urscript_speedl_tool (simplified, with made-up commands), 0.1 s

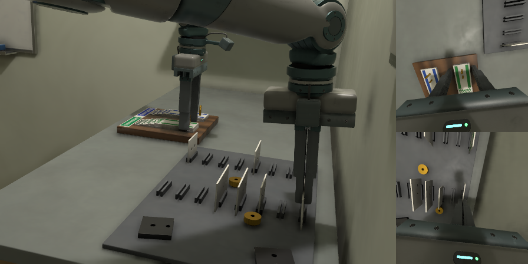R 184 288 622, 7 100 -2, 96 -8 -27, 1. L -6 296 1027, 0 100 0, -26 0 -97, 63. Base. Camera 338, 2 30 95, 100 -6 0

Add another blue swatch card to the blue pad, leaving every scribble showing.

right: speedl(in_tool([0.000, 0.008, -0.101, 0.00, 0.00, 0.00]), a=5)
right: rq_move(254)
left: speedl(in_tool([0.002, -0.001, -0.089, 0.00, 0.00, 0.00]), a=5)
left: rq_move(130)
set_base([0.000, 0.000, 0.00])
